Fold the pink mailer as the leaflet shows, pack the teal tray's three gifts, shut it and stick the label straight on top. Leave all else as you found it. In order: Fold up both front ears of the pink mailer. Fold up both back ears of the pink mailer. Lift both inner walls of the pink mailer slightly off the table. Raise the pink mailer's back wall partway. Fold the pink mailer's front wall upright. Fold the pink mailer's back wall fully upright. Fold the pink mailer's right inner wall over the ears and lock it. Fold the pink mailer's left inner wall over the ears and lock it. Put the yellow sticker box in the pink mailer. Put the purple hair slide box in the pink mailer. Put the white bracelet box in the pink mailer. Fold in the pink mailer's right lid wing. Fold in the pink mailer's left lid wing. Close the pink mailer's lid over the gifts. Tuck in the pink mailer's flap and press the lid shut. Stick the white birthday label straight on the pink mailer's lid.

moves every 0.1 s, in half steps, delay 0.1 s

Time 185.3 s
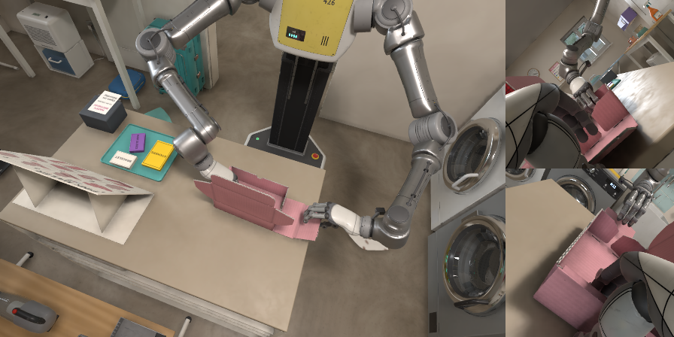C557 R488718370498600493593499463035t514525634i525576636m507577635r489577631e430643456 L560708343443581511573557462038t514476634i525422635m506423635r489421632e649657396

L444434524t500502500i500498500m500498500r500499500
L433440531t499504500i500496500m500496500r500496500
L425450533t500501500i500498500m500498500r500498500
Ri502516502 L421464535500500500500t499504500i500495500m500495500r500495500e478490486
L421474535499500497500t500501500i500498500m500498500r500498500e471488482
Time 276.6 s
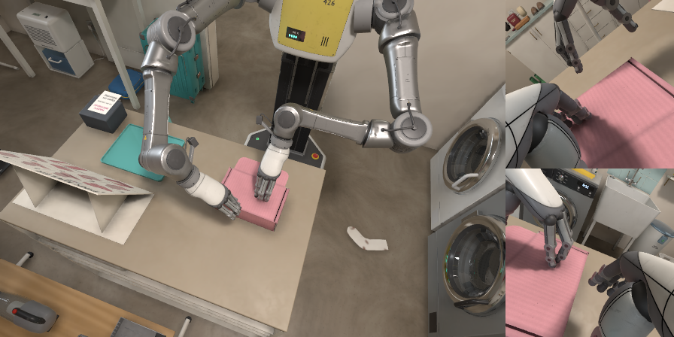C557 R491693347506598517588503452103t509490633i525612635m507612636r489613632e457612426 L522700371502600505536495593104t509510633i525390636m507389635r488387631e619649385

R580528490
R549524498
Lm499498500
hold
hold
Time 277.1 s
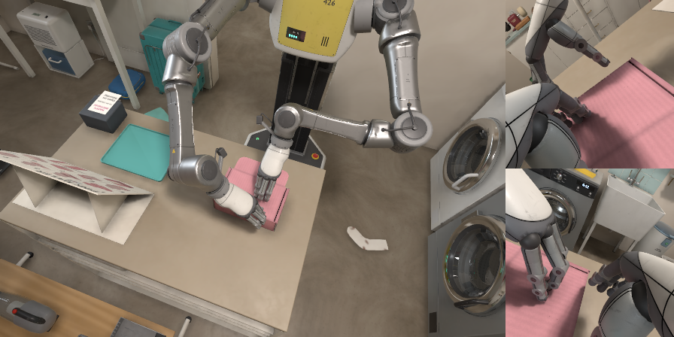C557 R505698344506598517588503452103t509490633i525612635m507612636r489613632e463615423 L522700371501600505536495593104t509510633i525388635m507388635r488387631e619649385

Lm500498500
R502500504
R500510507499502502500 L500500504
R500522512 L500500507
R500526512500502500500
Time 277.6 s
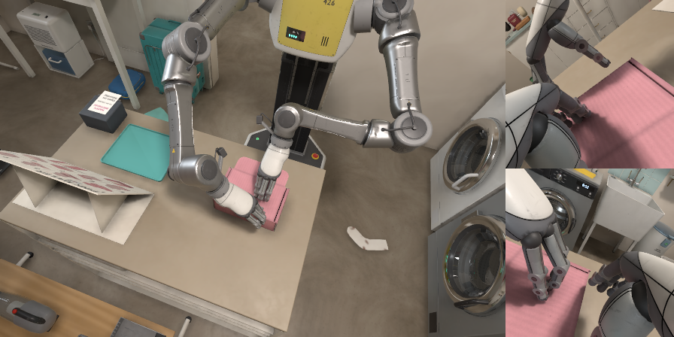C557 R505699344506599516588503452103t509490633i525612635m507612636r489613632e462616423 L522700371501600505535495593104t509510633i525388635m506387635r488387631e619649385

R500524507 L501502503500502500500
R501514503 L498512499491502504500m500501500
L497524498480500509500
Ri499500500 L497526498474500512500m501501500
L498522499472500511500e507528514
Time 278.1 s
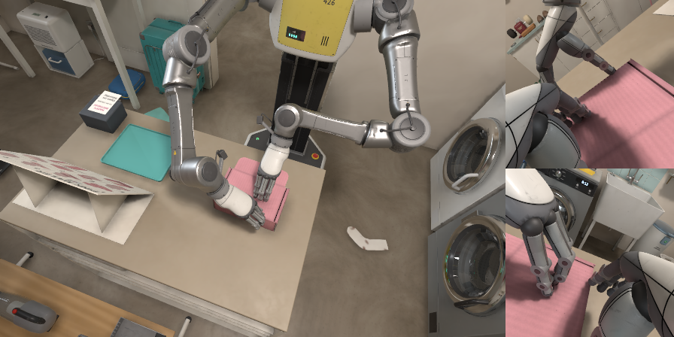C557 R505703345506599516587502451103t509489633i525612635m507612636r489613632e462618424 L521702371499600497536503593104t509510633i525388635m506387635r488387631e620652386

L500520500472500511500e506526513
L501520503472500511500t500497501
L505522515471500512500t501496501
Rt500501501 L508524524469502511500t501496501
L508522521471502512500
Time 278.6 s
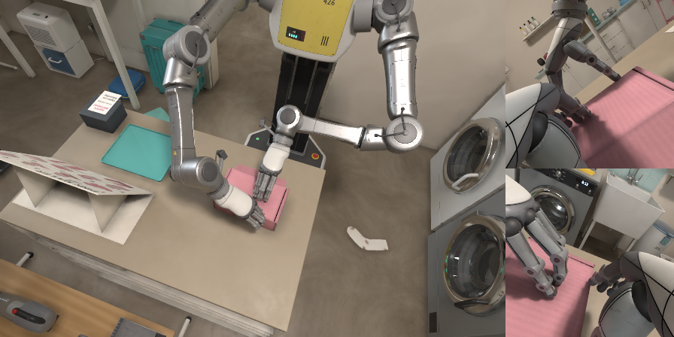C557 R505703345506598516587502451103t509489633i525613635m507612636r489613632e462619424 L521706372488595470534532588104t509511632i525388635m507387635r488386631e622662392

Ri499500500 L504518512474500512500
L500506500480500509500e499514509
Rt500501501 L496490491484500506500t501495501
L493476481t501493502
L490470475t501489503i500503500m500503500r500503500
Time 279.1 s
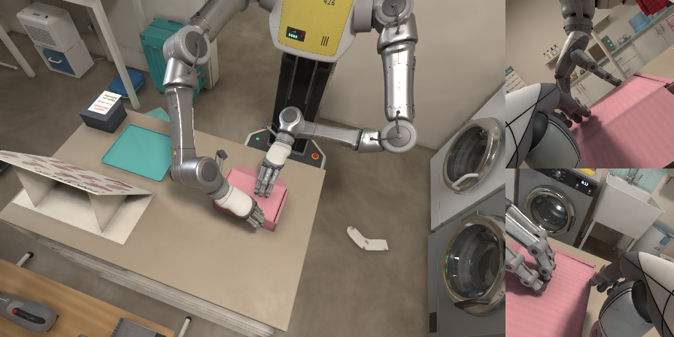C557 R505703345506599516587502451103t509490633i524613635m507612636r489613632e462619424 L521708373482587454531549581104t508513632i525388635m507387635r488386631e623665394

Ri501499500 L489466472504500498500t501490503e493470481
L491466473512500496500t501491503i500501500m500502500r500501500e492464479
Rt500502501i502499500 L492470476521500492500t501494502i500502500m500504500r500503500e492462479
Ri502498501 L492474479528500489500t501492502i500504501m500502500r500506500e492462479
Rt500503501i502496501 L493480481528500489500t501479503i499511502m500505501r500507500e491462480
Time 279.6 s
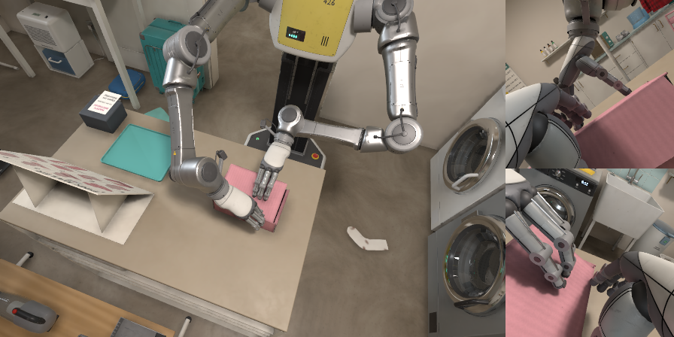C557 R505702344506599516587502451103t509489633i523613634m507612636r489613632e463618424 L519700366486592464533539586103t509510633i525392635m507391635r488390631e622657389

Ri502495502 L493486481525500490500t501472503i499513502m500505501
Ri502494502 L495492482519500493500t501464502i499517502m500508501
Ri502493502 L496502488515500495500t500464499i499523502m500510500
Rt501504501i502493502 L498512492516500494500t499472498i499524501m500510500
Ri503492502 L499518497520500491500t498477496i499525500m500511500r500503500
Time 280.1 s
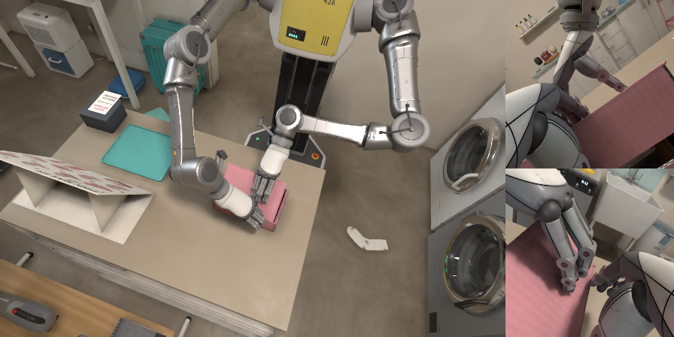C557 R505702344506599516587502451103t509489633i524612635m507612636r489613632e463618424 L518698363491597479535522591064t513481637i525402637m507400636r488396631e620651386

L501510503520500491500t499478491i499528494m499519497r500506500
Ri502491502 L507512512520500491500t498486495i499518497m500512498
L510518521520500491500t499498500i500506500m500503500r500499500
Rt500504501i500491502 L513520527521500490500t499505503i500499502m500498501r500495500
R498508506i499490502 L511520524t499504502i500500502m500500501r500494500
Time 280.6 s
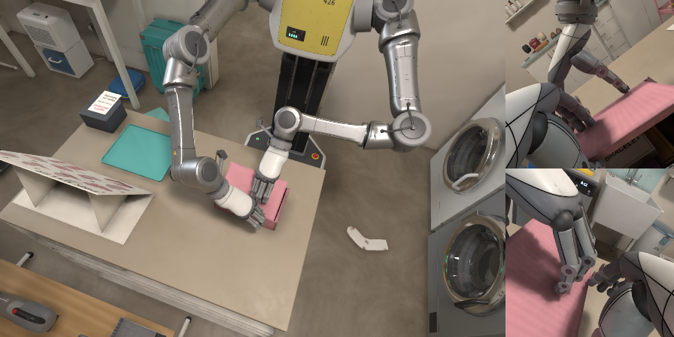C557 R505702345507599516587502451103t509490633i527610635m507612636r489613632e462619424 L519698365495599490536511593057t514476635i525404636m507401635r488400631e620650385

L507514512513500494500t500499501m499503501r500496500
Rt500503501i498489503 Lt501497500i499505501r500497500
Ri498488503 Lt498514498i499495498m499502500r500502500
Lt497518497i499499498m499505500r500506500
Ri498490502 Li500503499m499509500r500509500
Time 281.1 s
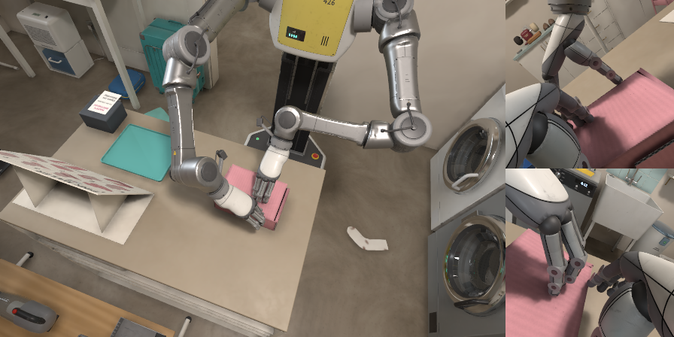C557 R505702345507598516587501451103t509491633i526608636m507612636r489613632e462619424 L520700367498600495536505593077t512490636i525398636m507396635r488396631e620650385

Rt500502500 Li500507500m499512500r500510500
Ri497491502 Li500509500m499511500r500505500
Li500504500m500505500r500505500
Ri497492501 L498496518507500497500i500504500m500505500e492488495
L500486545517500492500t500489501i500504500m500503500
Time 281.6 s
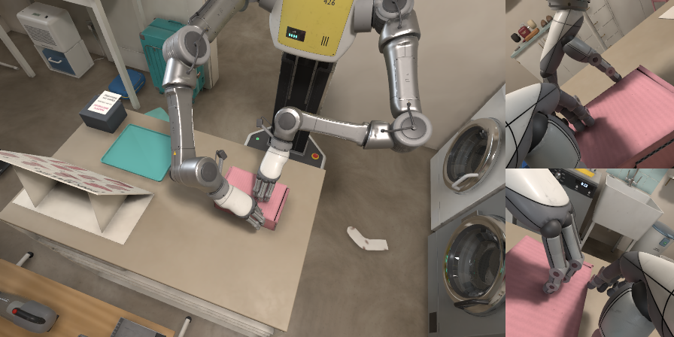C557 R505703345507598516587502451100t509492633i524605637m507612636r489613632e462619424 L520700367499600497536503593081t510502633i525406636m507403635r488407631e619649385

Ri499496500 L503482559523500491500t501473501i499513500m500507500
Rt500502500i499497501 L508488550521500492500t503459497i499520498m500511499
Ri499495501 L509500534516500494500t502462493i499521497m500513498
Ri500495501 L508512517t498513499i501491500m500498500
L502516508t496521502i501485502m500494502
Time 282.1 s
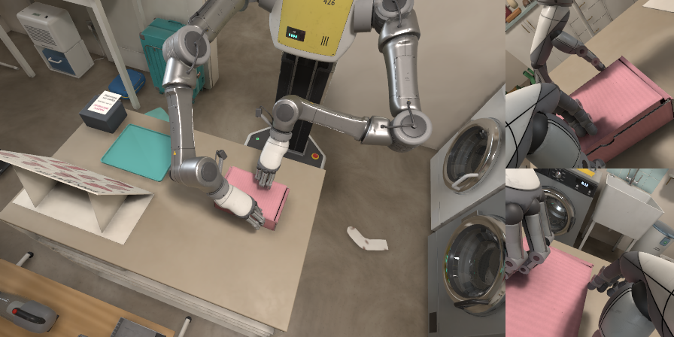C557 R505702345507598516587502451100t509492633i524605637m507612636r489613632e462619424 L522699379505599512536487592022t517461631i524428634m506417633r488408631e618648385

Ri500496501 L501514503t497517503i501491502m500501502r500509500
L500508500t499504500i500497500m500503500r500505500
L500504500t499504500i500495500m500499500r501500500
Lt499507500i500492500m500494500r500494500
Li500491500
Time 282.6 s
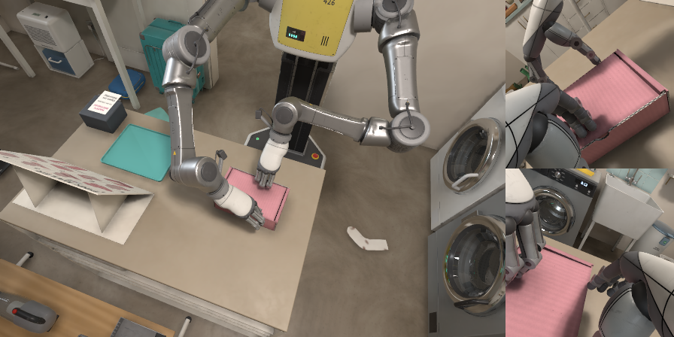C557 R505703345507598516587502451100t509492633i524606637m507612636r489613632e462618424 L522701379505599513536486592056t513485634i525414635m506413635r489412631e618649385

Li501491500m500497500
Li501492499
hold
Ri500497501 Li500494500
Ri500497500
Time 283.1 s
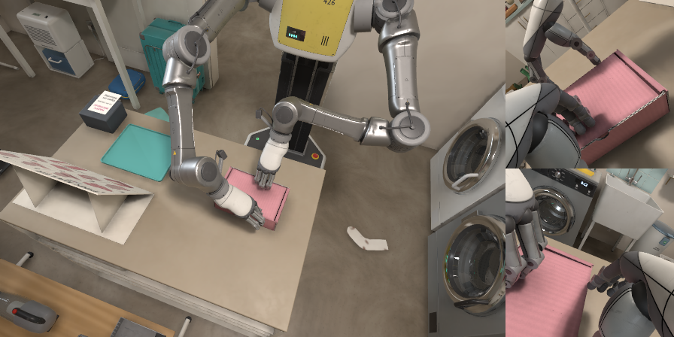C557 R505703345507599516587502451100t509492633i524606637m507612636r489613632e462619424 L522701379505599513536486592065t512489634i525407635m506410635r489409631e618649385

hold
R500504504i500498500 L500500500i500497500
R503484507 L500476500
R504458509t501506502i500496501m500499499r500499500 L500448500t500499500i500499500m500501500r500501500
R490428515497502501500t501508502i501497500m500495500r500495500e476434508 L501436498502504501500t501496500i500506500m500505500r500505500
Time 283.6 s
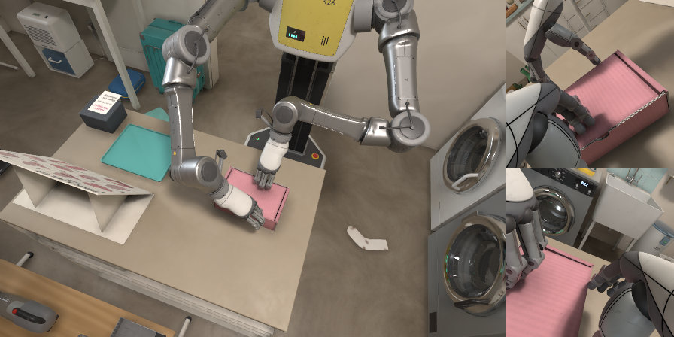C557 R505702345507598516587502451099t509493633i524605636m507612636r489613632e462617424 L522700379505599513536486592066t512490634i525405635m507409635r489409631e618649385

R471418531496506500500t502510501i501496499m500492500r500492500e452422526 L505444496500510500500i500511500
R448436552491514499500t502509499i501494498m500490500r500490500 L505464489499516502500t501496500i500506500m500505500r500505500
R431464570489520498500t501507499i500493499m500490500r500490500 L504486483499520502500t501496500i500505500m500504500r500504500e520478494
R422478578488522497500t501507500i500492500m500489500r500489500 L504496479498522503500i500503500
R422482581488520497500t501508500i500491500m500489500r500489500 L503498481498522503500t500500499i500501500m500501500
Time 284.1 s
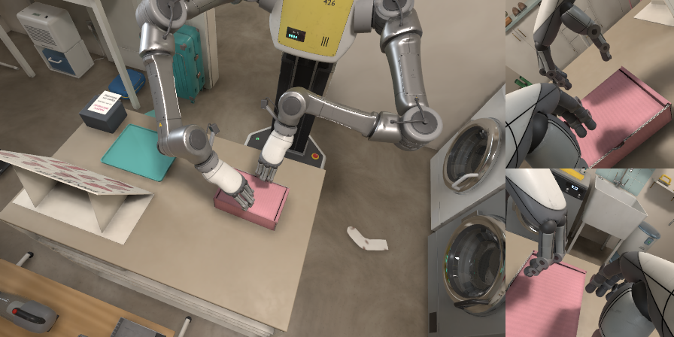C557 R494686356508599508581498441074t511507634i525595635m507600635r489600632e439596440 L523688376505599512547487587053t513484634i525414635m506416635r489415631e622640382

R424484582488520497500t502510500i500489500m500489500r500489500 L506498480498522503500t500495500i500503500m500502500
R425482580488522497500t502509500i500489500m500489500r500489500 L507498481498524503500t500498500i500501500m500501500
R425484580488522497500t502509500i500489500m500489500r500489500 L507498481498524503500t500496500i500503500m500502500
R425484580488522497500t501509500i500495500m500489500r500489500 L507498481500522504500t500501500i499500500m500499500
R423484579488522497500t501507500i500495500m500495500r500495500 L507498478500522504500t500501500i499500500m500499500
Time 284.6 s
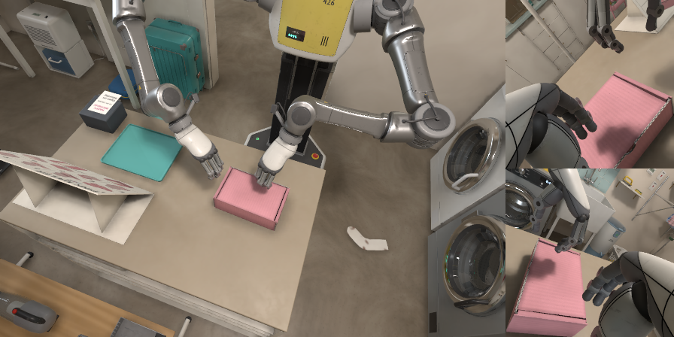C557 R473682377511599493568488427043t514521634i525579636m507582635r489582632e418593470 L524688370505599509565490575046t514480634i525418635m506418635r489416631e629638382

R424484577488520497500t500502500i500497500m500495500r500495500 L507498481499522502500i500499500
R425484580488520497500t500499500i500499500m500499500 L507498481498522503500
R425484580488522497500t500504499i500497499m500497499 L508498479498522503500
R428484580488522497500t500500501i500499500m500499500 L507498481498522503500
R429486578487520499500t500501500i500499500 L507498481498522503500
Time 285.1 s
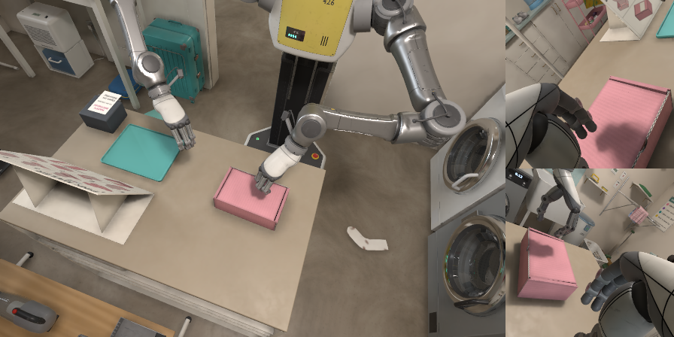C557 R453677397511597479551477417033t515526634i525575635m506576635r489576632e409596504 L525688364504600507579492560048t513481634i525417635m506417635r489416631e633635382

R440488564489518498500t500505499i500497500m500498500 L506500483501518503500
R454490549492514497500t500501500i500501500m500499500 L506498487501514503500
R464492538494510498500i500501500 L506498487499512502500
R466494538494510498500m500501500 L506500490499512502500
R469496537494510498500 L505500492499510502500
